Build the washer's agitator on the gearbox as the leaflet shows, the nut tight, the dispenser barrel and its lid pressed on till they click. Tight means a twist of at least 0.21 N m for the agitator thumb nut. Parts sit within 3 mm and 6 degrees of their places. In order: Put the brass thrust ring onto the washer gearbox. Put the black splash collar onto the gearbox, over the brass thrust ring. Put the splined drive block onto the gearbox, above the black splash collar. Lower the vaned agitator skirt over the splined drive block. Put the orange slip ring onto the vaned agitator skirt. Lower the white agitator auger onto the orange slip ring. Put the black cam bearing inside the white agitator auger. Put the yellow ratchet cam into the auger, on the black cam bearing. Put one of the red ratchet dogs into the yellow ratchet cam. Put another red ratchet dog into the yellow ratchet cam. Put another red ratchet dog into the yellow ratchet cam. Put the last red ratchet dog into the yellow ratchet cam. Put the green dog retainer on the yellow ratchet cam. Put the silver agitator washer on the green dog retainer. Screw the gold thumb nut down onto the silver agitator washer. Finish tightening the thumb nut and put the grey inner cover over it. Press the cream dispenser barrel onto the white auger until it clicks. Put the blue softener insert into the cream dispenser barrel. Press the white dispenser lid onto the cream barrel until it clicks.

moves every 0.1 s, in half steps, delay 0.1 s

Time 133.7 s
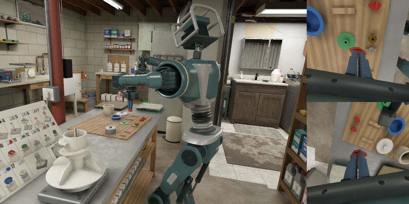C512 R474556635500600501404500471004e545516638 L455589597500600501582501443005e450529520

R420500417 L407434453500538500500
R424500423 L409434454500538500500
R436500436 L410434452500538500500
R451500450 L409434454500538500500
R470500470 L410436456499538502500
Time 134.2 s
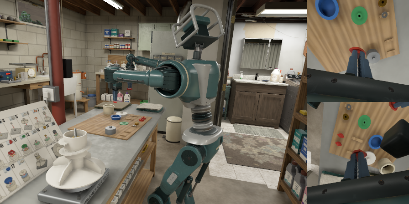C512 R453556613500600500405500470004e526514622 L427568582500600501554501416005e445519508

R488500488 L413438456499538502500
R498500499 L423444461500532500500
L443458470500524500500
L466476483499516502500
L486490493
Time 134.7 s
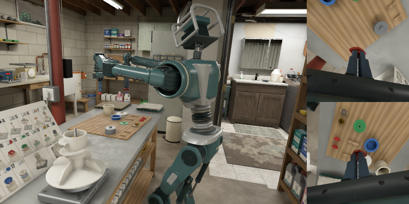C512 R452556611500600500405500470004e525514620 L410556573500600501531501405005e445513507

hold
hold
hold
B500501502
B500503508
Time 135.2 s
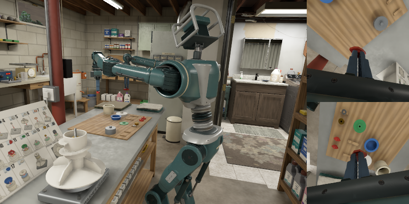C512 R452556611500600500405500470004e525514620 L409555572499600500530500404005e445513506

B499506518
B499509527
B498513536
B498516544
B498518552
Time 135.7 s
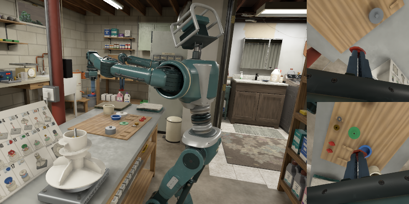C512 R441556596500600500408500461004e511514610 L403555553499600500539500408005e444513488

B497520559
B496522565
B496523570
B496525574
B496526577
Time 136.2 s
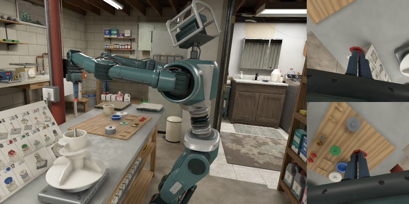C512 R421556554500600500420500440004e485514583 L394555503499600500560500420005e451513448

B496527579
B495527580
B495528581
B495527579
B496526576
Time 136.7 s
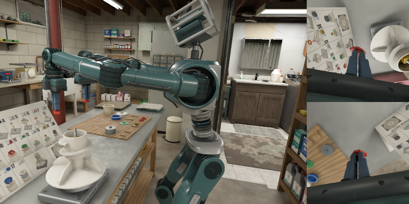C512 R412556495500600500442500418004e464514542 L402555439499600500581501442005e472513404

B496525572
B497523569
B497521564
B497519557
B497517549
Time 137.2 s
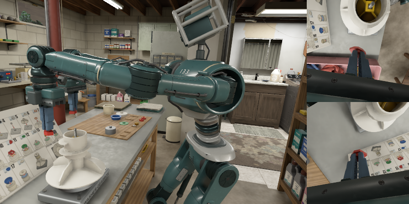C512 R419556441500600500467500405004e456514505 L425555384499600500594501467005e499513373

B498515542
B499512534
B499508525
B499505516
hold
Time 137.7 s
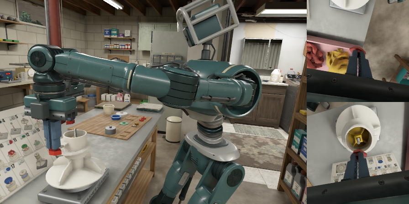C512 R427556420500600500478500402004e456514488 L439556364499600500598501478005e514513362

L499500502
hold
hold
hold
R496512503500502500500
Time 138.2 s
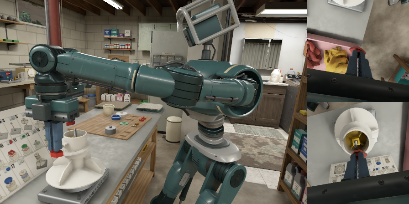C512 R427556420500600500479500402004e456514488 L440555364500600500598500478005e514513362

R491524505500504500500
R491528505
R495528502500502500500
R499528502
R499528502
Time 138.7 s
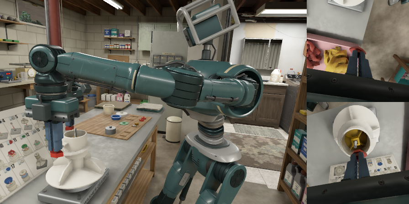C512 R425563420500600500477500403004e455517489 L440555364499600500598500478005e514513362

R497524501
R498522499
R500520500
R500520500
R500512500
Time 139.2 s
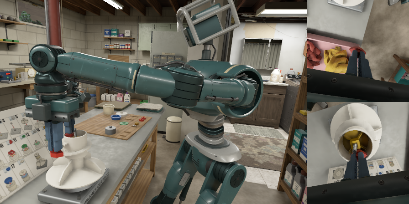C512 R425568421500600500477500403004e455521489 L440555364499600500598500478005e514513362

hold
hold
R500500500
R500502500
R500510500
R500518500
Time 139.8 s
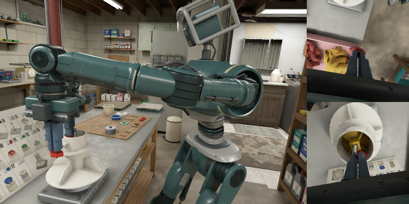C512 R425570421500600500477500403004e455521489 L440555364499600500598500478005e514513362

R500522500
R499520502
hold
R500504500
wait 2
R500502500
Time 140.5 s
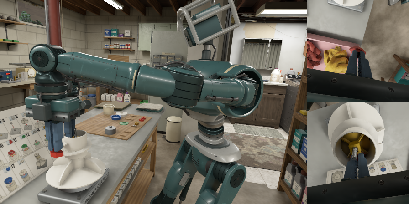C512 R425574421500600500477500403004e455523489 L440555364499600500598500478005e514513362

R501502498500500500510
R501500498500500500508
hold
hold
R500496500
R500480500
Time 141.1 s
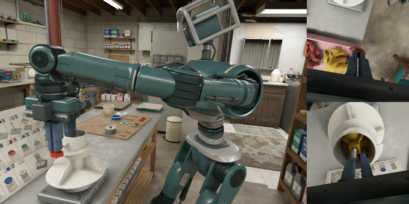C512 R425574420500600500477500403012e455523489 L440555364499600500598500478005e514513362

R502460501
R505434507
R512420517500502500507
R531440546500510500500
R551470574501518498500 L499500502
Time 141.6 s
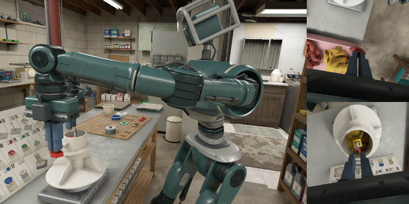C512 R427559423499600499475499403019e453516495 L440555364499600500598500478005e514513362

R562488592501522498500 L494500522
R567492597501522498500 L491500547
R570496598501522498500 L486500575
R570496598501522498500e504490606 L479500599500502500500
R568496598501522498500e511484601 L475500612
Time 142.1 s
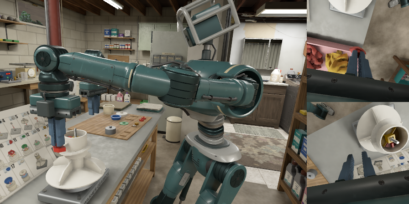C512 R445555448499600500457499410019e450515524 L437556376500600500598500478005e510513367

R566494594501520498500e516490595 L475498617
R553496574501516498500e516498572 L476498613
R538498554501512498500e514502553 L476500609
R521500530e508502529 L480502588500502500500
R508500511501502498500e504496511 L485502564
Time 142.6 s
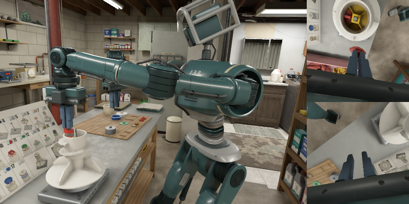C512 R458554469499600500444499417019e453514542 L430555407500600500597500477005e501512385

Re500498500 L492500534
hold
L500500500
hold
hold
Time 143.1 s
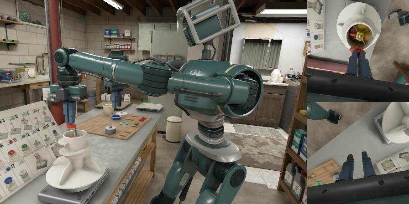C512 R459554469500600500443500418019e453514542 L429556413500600500597500477005e499512388

L502504514
L507510532501500498500
L510514545
L510516547
L510520534502500501500
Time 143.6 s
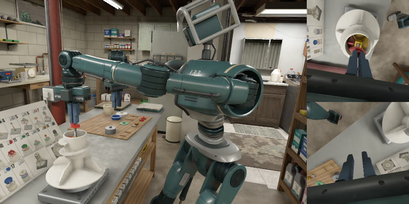C512 R459554469500600500443500418019e453514542 L431559423500600500597500477005e498513391

L505524518
L502528505
L501528503
L501524503
L501522503
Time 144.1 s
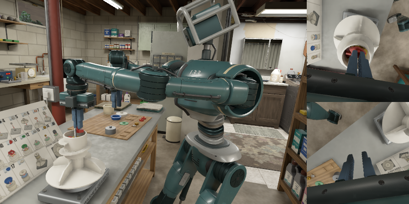C512 R459554469500600500443500418019e453514542 L431565424500600501597500477005e498517390

L500522500
L500522500
L500514500
hold
hold
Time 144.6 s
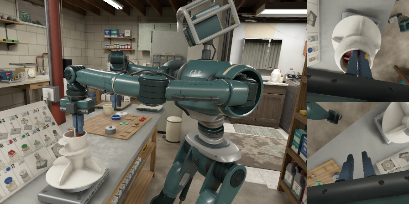C512 R459554469500600500443500418019e453514542 L431570424500600501597500477005e498519390

L500508500
L500518500
L500522500
L500520500
L500512500
L500508500
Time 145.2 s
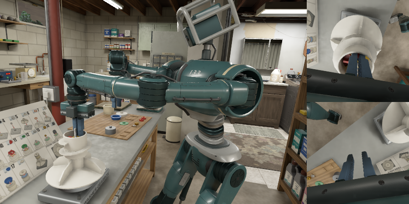C512 R459554469500600500443500418019e453514542 L431573425500600501597500477005e498521389

hold
hold
L500504500
L499502502501502498510
L499500502501502498508
L500500500500500500500
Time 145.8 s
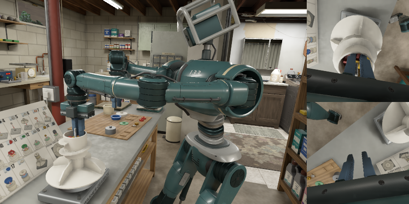C512 R459554469500600500443500418019e453514542 L431573425501600501597499476013e498521390

hold
L500496500
L500476500
L501452498
L510428489500502500500
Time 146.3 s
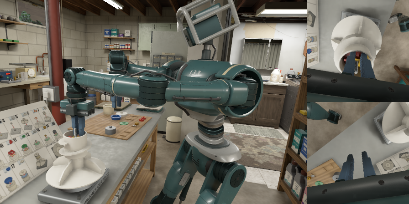C512 R459554469500600500443500418019e453514542 L431568425500600501597500476013e498518390

L520416476500504500507
L528436465500506500500
L533468460500508500500
L521490475
hold
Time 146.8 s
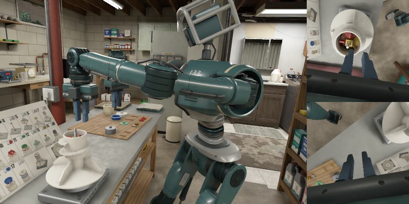C512 R459554469500600500443500418019e453514542 L438554417500600501596500472020e503512380

hold
L500500500
hold
B500499496
B501496488
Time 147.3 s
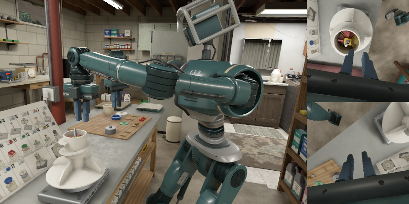C512 R459554470500600500443500418019e453514543 L437554418500600501596500471020e502512380

B501494480
B501491472
B502489464
B502487457
B502485451
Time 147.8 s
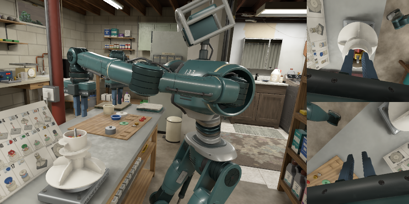C512 R457554486500600500434500425019e460514559 L430554436500600501592500460020e490512392

B502483444
B503482438
B503480433
B503479429
B503477426
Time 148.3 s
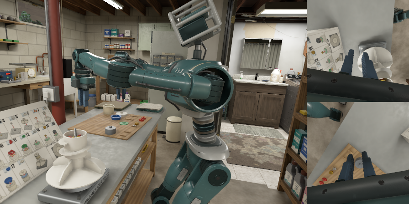C512 R459554524500600500416500446019e479514590 L420555483500600500578500437020e468512421

B503476422
B503476420
B503476419
B503475418
B502475418
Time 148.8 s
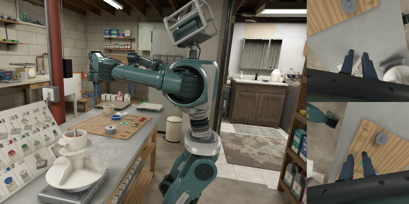C512 R473554561500600500404500471019e514514621 L423555533501600500557500418020e451512464

B502476421
B503477422
B503478425
B503478429
B503479433
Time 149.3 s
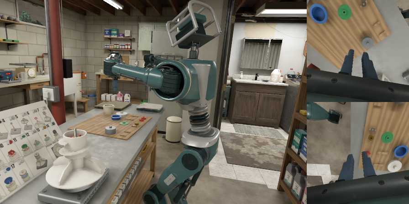C512 R497554594500600500400500500019e554514640 L442555582501600500531500405020e448512507

B503481438
B502483444
B502485450
B502487456
L500500500 B502490464
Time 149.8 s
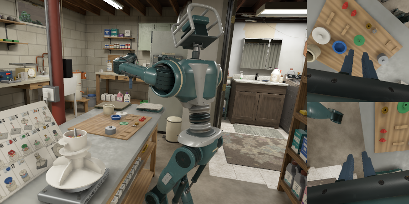C512 R520554613500600500402500521019e585514646 L463554612500600500511500401020e454512538

B501492472
B501494480
B501496488
hold
hold
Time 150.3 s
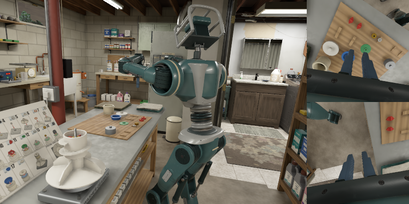C512 R528554618500600500404500527019e595514646 L471555621500600500504500400020e457512547

hold
hold
hold
R478520500 L489500477
R453542502 L474500448
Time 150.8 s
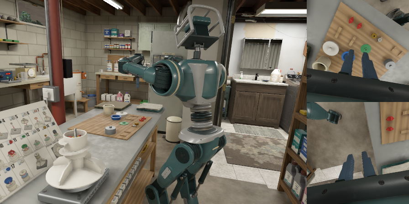C512 R526556618500600500404500527019e593515646 L471554619500600500504500400020e456512545

R428562503500502500500 L459500420
R411578506 L450500400
R402586506500502500500 L448500392
R400586505 L447502390
R400586505501502503500 L447502390
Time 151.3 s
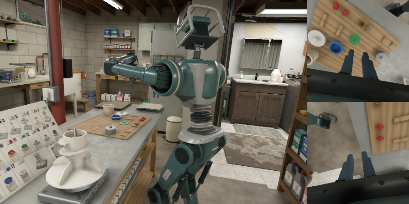C512 R499579619501600500404501529019e572524643 L456555590500600501504501400020e439514520

R403588504501502503500 L450500396
R411592504 L460500418
R424594505502502501500 L472500442
R454584504 L485500471
R481564502 L495500491
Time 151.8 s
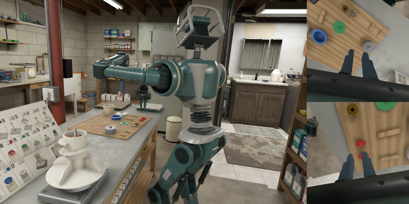C512 R481602619501600500405501530019e553536633 L448555573500600501504501400020e434516500

R496536503
hold
R500500500
hold
R500502500
R502518501499500502500
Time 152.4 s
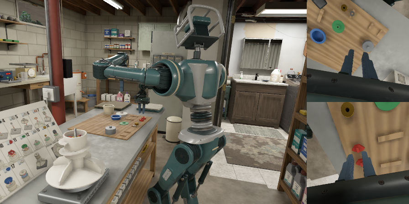C512 R481605620500600500405500531019e553538632 L448555573500600500504500400020e434516501

R504534502
R503542504
R501542503
R501536498
R500524500
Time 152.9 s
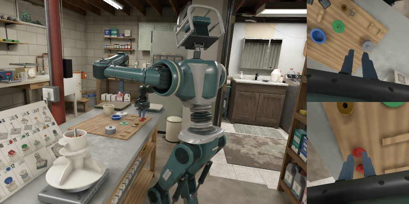C512 R481616620500600500405500531019e553543630 L448555573500600500504500400020e434516501

R500514500
hold
hold
hold
R500498500500500500480
hold
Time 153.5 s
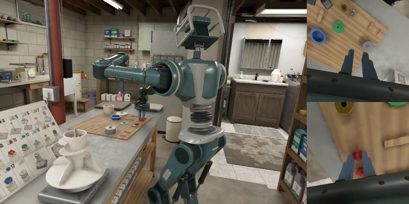C512 R481617620500600500405500530015e553544630 L448555573500600500504500400020e434516501

hold
hold
hold
hold
R500490500
R500470500
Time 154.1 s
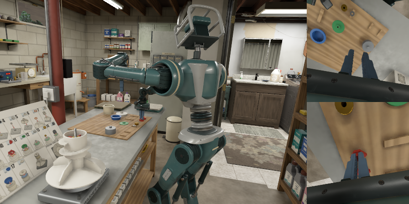C512 R481617620500600500405500530004e553544630 L448555573500600500504500400020e434516501

R503446504500504500500
R507426512500510500500
R513426524500528500500
R519442534500554500500
R526452544498572499500
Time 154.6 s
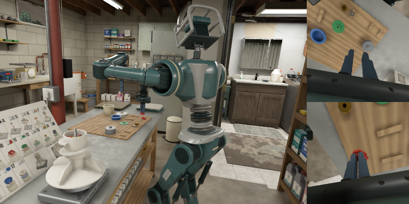C512 R483601624499600500411499545004e558536635 L448555573500600500504500400020e434516501

R529452550498576499500
R531450551500576500500 L506506510
R531448551500578500500 L517518524
R530450552498578499500 L532534544
R529448554500576500500 L545548564
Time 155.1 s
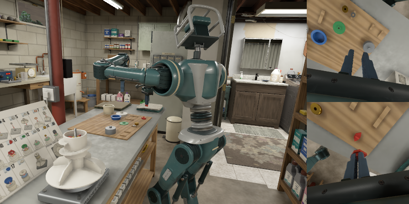C512 R491587637499600500464500593004e567530641 L451557577500600500504500400020e435517506

R530450552500576500500 L553556574500502500500
R531450551500576500500 L557560579
R530450552500576500500 L557560579
R529448554500578500500 L556560581500502500500
R530448552498578499500 L556560581
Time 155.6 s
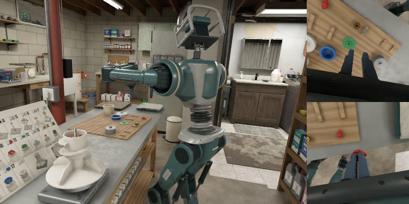C512 R500573652499600500535500594004e575524644 L466573598501600500503500400020e443524529

R531450551498576499500e522470504 L558562582502502501500
R529450550500574500500 L557562579
R529452550500574500500 L557560579
R526458544500564500500 L553564574
R520468532501548498500 L545574564502502501500
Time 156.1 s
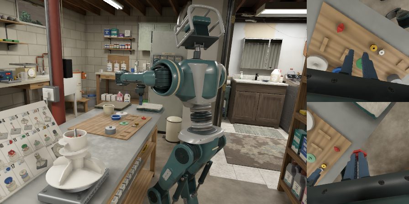C512 R508558667499600500590501543004e579517645 L483592621500600499502499400020e460532550

R511480519501530498500 L528572543
R503492508500512500500 L511560519
L502540505
L499518502
hold
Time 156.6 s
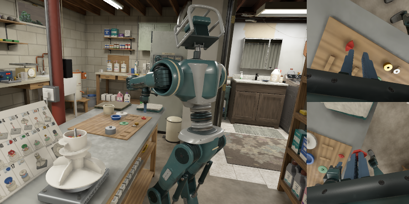C512 R510556669499600500595501530004e579515645 L487605627500600500501500400020e469539555

hold
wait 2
L498502504500482500500
L497504505500462500500
L498506508500444500500
L497508512500430500500
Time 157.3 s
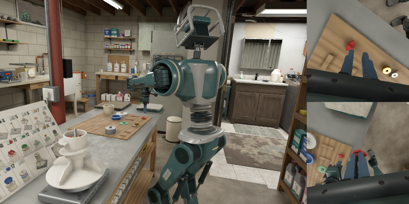C512 R510556669499600500595501531004e579515645 L486606628500600500520500402020e470539556

L497508512500424500500
L495508511499422502500
L495508511499422502500
L496508509502424501500
L497508507502430501500
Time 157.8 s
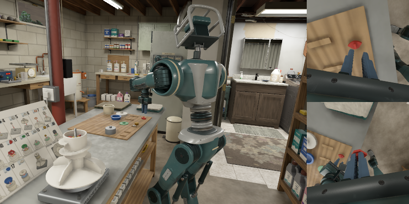C512 R510556669499600500595501531004e579515645 L485608631500600500584500446020e474541558

L497510505500444500500
L499520506500468500500
L497532505
L498536504
L499530502
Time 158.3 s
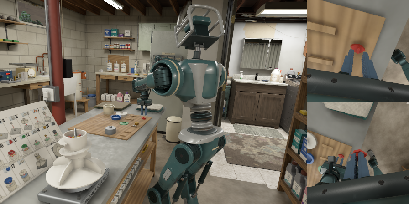C512 R510556669499600500595501531004e579515645 L485614633500600500596500471020e479544559

L500516500
L500506500
hold
hold
L500500500500500500480
hold
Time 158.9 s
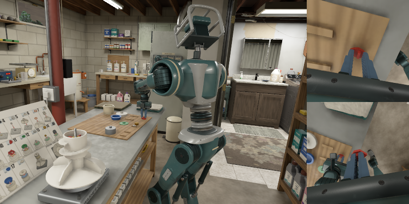C512 R510556669499600500595501531004e579515645 L485617633500600500595500470020e480545560

hold
hold
hold
hold
L500496500
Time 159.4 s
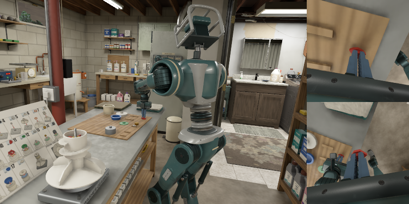C512 R510556669499600500595501531004e579515645 L485617633500600500595500470005e480545560

L500480500
L498458499
L492438494500496500500
L480424486500486500500
L460430472500462500500
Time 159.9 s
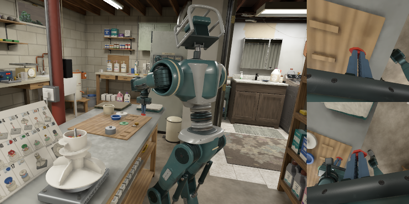C512 R510556669499600500595501531004e579515645 L482604631500600500597500475005e472539557

L442442459498438499500
L429446450498426499500
R497500496 L425442448500424500500
R486500478 L423442447500424500500
R468500456 L423442447498422499500
